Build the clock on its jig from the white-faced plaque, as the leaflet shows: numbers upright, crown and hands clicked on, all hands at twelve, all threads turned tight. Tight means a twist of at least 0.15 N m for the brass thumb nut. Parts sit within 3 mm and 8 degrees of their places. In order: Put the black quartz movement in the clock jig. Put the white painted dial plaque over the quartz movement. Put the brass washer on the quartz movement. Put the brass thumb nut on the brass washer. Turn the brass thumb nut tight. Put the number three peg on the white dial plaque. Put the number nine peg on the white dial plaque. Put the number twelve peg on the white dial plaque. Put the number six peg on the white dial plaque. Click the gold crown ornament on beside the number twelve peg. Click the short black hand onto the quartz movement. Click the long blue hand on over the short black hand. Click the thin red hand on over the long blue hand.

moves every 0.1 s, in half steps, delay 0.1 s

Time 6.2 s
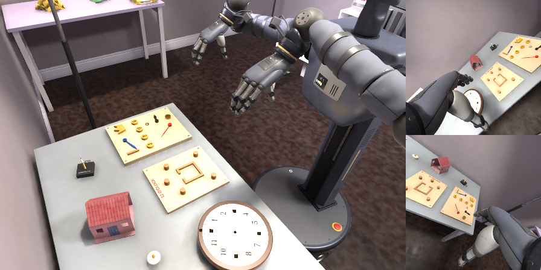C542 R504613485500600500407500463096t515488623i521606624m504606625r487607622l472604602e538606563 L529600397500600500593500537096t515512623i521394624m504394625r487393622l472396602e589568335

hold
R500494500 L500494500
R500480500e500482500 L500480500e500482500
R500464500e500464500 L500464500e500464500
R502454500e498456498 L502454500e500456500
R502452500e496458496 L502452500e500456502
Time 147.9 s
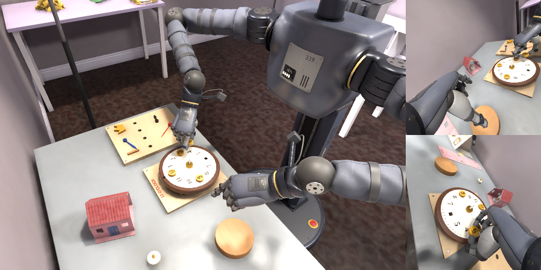C542 R487662417500600500468500405012t518528607i518565608m507545563r490542556l478542551e470589517 L517638348485596523599516496065t515507624i515398625m506456574r490460566l478461559e623581313

R564504451
R536510473
R513516491
R500516500
R500512502
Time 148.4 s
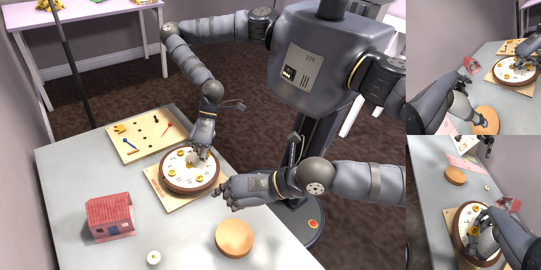C542 R499665408500600500468500405012t518528607i518565608m507545563r490542556l478542551e467597500 L517638348485596523599516496065t515507624i515398625m506456574r490460566l478461559e623581313

R500506500
hold
hold
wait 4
R498502502t500509496i501489494
R498504502500498500500t500510496i501488494
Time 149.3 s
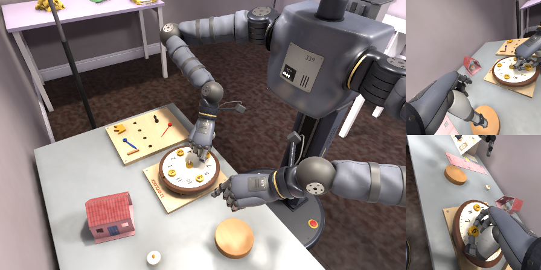C542 R499666408500600500468500405012t518528607i518565608m507545563r490542556l478542551e467598500 L517638348485596523599516496065t515507624i515398625m506456574r490460566l478461559e623581313

R500506500t500512495i502486493r500501499
R500506500t501512495
R500504502
R500504504
R502504504
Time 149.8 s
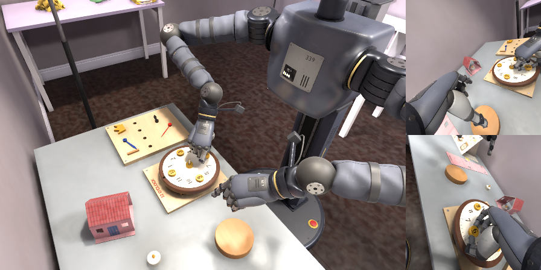C542 R498667408500600500469500405012t518528607i517564608m507545563r490543556l478542551e467598500 L517638348485596523599516496065t515507624i515398625m506456574r490460566l478461559e623581313

R502504502
R500506502
R500506500
R498504500
R498504500
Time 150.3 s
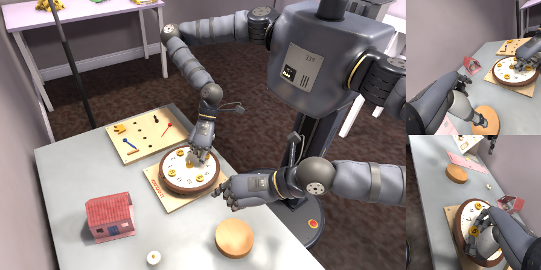C542 R498668409500600500469500405012t518528607i517564608m507545563r490543556l478542551e467599501 L517638348485596523599516496065t515507624i515398625m506456574r490460566l478461559e623581313

hold
R500502500
hold
hold
R500508500t500515493i503484491
R500512500i504483491e498498494
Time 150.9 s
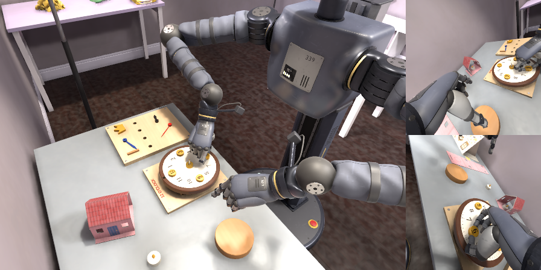C542 R498668409500600500469500405012t518528607i517564608m507545563r490543556l478542551e467599501 L517638348485596523599516496065t515507624i515398625m506456574r490460566l478461559e623581313

R500514500t501516493e498500496
R500514502
R502516502
R498514502
R496514502
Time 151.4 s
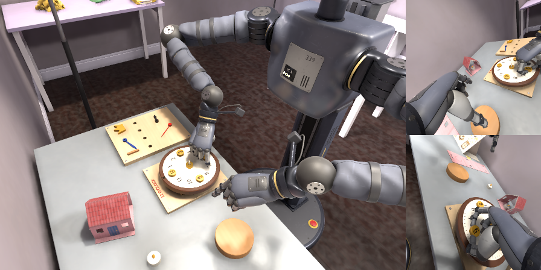C542 R499670409500600500469500405008t515529605i527560606m507545563r490543556l478542551e467600500 L517638348485596523599516496065t515507624i515398625m506456574r490460566l478461559e623582313

Rt505514495
hold
hold
R494508498t502506498i494489495
R494504498t500499500i500499500
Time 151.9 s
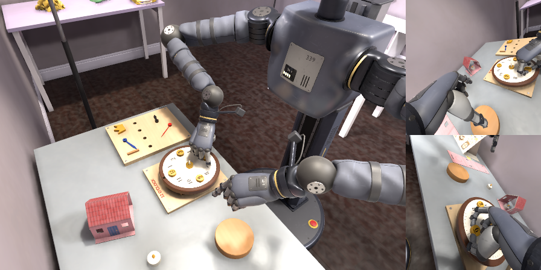C542 R499670409500600499469499405006t516532605i527561606m507545563r490543556l478542551e467600500 L517638349485596523599516496065t515507624i515398625m506456574r490460566l478461559e623582313

R492502497t499498500i501500500
R492500499t499497500i503501499
R494496500t499496499i502503499
R494492500t499495501i500505500m500499503r500499502l500499501
R496480498t500496500i495506501m500499507r501497503l501498505
